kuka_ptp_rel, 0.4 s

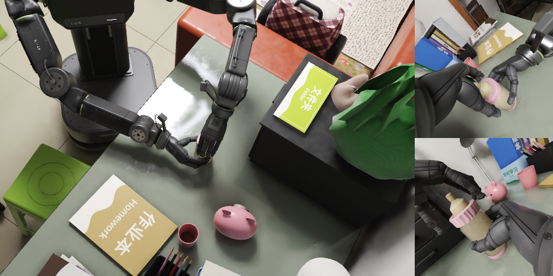R joints 68 -9 -80 50 -144 6 -68, 619 274 64, -4 98 -21, 100 4 1, 55, tips 13 5 105, 18 72 105, 3 72 106, -10 71 102, -23 67 92. L joints 110 54 -108 81 110 -54 -14, 615 278 123, 1 -1 -100, -81 59 -1, 78, tips 14 5 105, 18 -87 105, 3 -85 106, -11 -80 103, -23 -82 89. Torso joints 521. Camera 1162 41 1370, -40 17 -90, 21 97 10

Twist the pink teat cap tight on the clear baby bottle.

R: PTP_REL {A1 -0.02, A2 0.03, A3 0.04, A4 0.07, A5 -0.03, A6 0.03, A7 -0.02}
R: GRIP(80.6)
R: SET_thumb({thumb_x 0.6, thumb_y -14.3, thumb_z -0.1})
R: SET_index({index_x -0.9, index_y 13.5, index_z 0.1})
R: SET_middle({middle_x 0.0, middle_y 16.3, middle_z 0.0})
R: SET_ring({ring_x 0.0, ring_y 13.9, ring_z 0.1})
R: SET_little({little_x -0.1, little_y 15.7, little_z -3.9})
L: PTP_REL {A1 1.72, A2 -0.15, A3 0.61, A4 -0.15, A5 -0.29, A6 -1.79, A7 1.03}
L: GRIP(80.6)
L: SET_thumb({thumb_x -1.1, thumb_y 1.5, thumb_z -1.1})
L: SET_index({index_x 0.3, index_y 1.9, index_z 1.3})
L: SET_middle({middle_x 0.0, middle_y 1.6, middle_z 0.2})
L: SET_ring({ring_x -0.1, ring_y -4.8, ring_z 0.1})
